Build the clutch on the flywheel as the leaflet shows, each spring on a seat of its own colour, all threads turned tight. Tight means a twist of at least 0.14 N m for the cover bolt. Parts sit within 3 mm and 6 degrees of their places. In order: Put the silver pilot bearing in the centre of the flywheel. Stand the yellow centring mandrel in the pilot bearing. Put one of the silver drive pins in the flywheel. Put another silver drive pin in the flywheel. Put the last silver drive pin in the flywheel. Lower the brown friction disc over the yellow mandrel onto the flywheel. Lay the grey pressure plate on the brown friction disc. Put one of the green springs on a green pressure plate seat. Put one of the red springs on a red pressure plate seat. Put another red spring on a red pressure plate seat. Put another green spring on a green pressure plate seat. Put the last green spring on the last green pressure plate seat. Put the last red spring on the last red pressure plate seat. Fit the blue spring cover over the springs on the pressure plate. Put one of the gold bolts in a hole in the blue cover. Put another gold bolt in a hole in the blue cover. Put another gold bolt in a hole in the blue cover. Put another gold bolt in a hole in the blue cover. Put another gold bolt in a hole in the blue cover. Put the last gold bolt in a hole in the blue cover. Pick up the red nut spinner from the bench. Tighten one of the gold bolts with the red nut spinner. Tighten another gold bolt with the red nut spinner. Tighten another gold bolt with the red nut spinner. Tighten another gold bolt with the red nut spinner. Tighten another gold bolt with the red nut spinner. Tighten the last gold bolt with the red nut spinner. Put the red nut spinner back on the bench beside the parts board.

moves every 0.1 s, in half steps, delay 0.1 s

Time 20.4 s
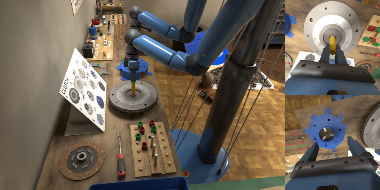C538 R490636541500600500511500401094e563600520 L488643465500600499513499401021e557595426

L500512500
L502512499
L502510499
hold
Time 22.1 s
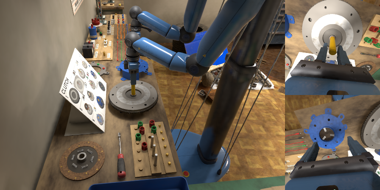C538 R490636541500600500511500401094e563600520 L488645465499600499513499401034e557595426

L502464499
L501454497
L503454490500500500490
L510468462
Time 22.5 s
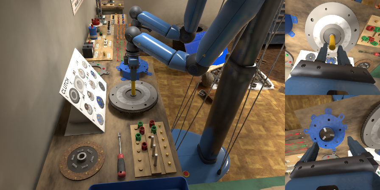C538 R490636541500600500511500401094e563600520 L488638465499600499513499401034e557595426

L520488431
L529506404
L534518388
L534528383
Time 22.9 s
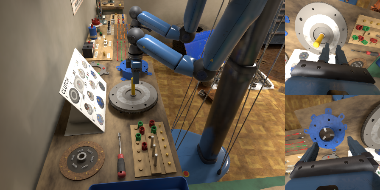C538 R489636541500600500511500401094e563600520 L493636448499600499513500401024e563597420

L532532384
L533534386499500498500
L533534386
L532534384
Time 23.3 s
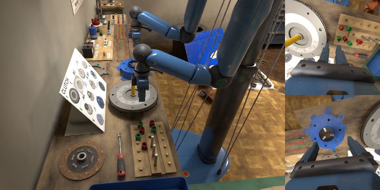C538 R490636541500600500511500401094e563600520 L501643423500600500513500401024e577600412

L532534384
L532534384
L531534387
L528530402
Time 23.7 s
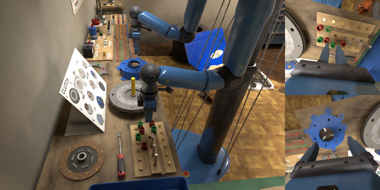C538 R490636541500600500511500401094e563600520 L508650397500600500513500401024e586600411

L521524424
L512520457
L503518484
hold
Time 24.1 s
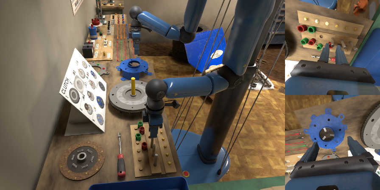C538 R490636541500600500511500401094e563600520 L512655384500600500513500401024e587600412

L500502500500500500500
L500500500
hold
hold
L500510500
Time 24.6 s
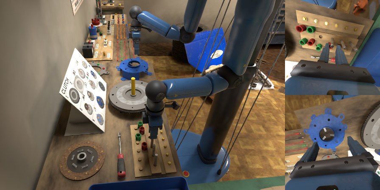C538 R490636541500600500511500401094e563600520 L512656384500600500513500401024e587600412

L500522500
L500526500
L500526500
L500524500
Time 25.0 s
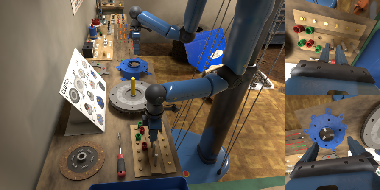C538 R490636541500600500511500401094e563600520 L512661384500600500513500401024e587600412

L500522500
L500512500
hold
L500500500
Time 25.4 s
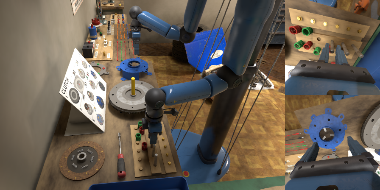C538 R490636541500600500511500401094e563600520 L512665384500600500513500401024e586600412

L500500500500500500476
hold
hold
hold
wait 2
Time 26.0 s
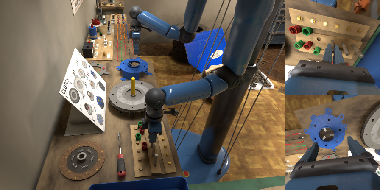C538 R490636541500600500511500401094e563600520 L512665384500600500513500401011e586600412

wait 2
L500482500
L500462500
L501454502
L500456506
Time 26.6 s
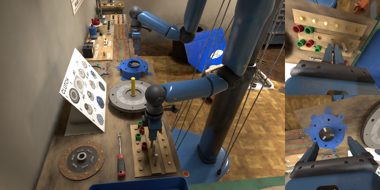C538 R490636541500600500511500401094e563600520 L512659384500600500513500401011e587600412

L497466533
L494478566
L490484595
L489482610
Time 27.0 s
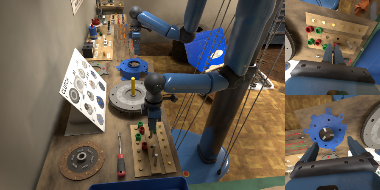C538 R490636541500600500511500401094e563600520 L511653394500600499513499401011e588600412

L488480617
L488480617
L488480617
L488482617
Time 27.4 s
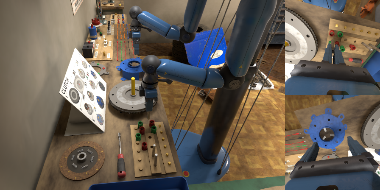C538 R490636541500600500511500401094e563600520 L508649419500600499513499401011e588600411

L486486618
L486492620
L487494622
L486496620
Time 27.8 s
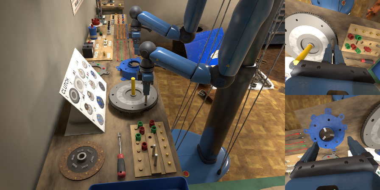C538 R490636541500600500511500401094e563600520 L505646445500600499513499401011e579600413

L486498620
L488498619
L488496619
L488496617
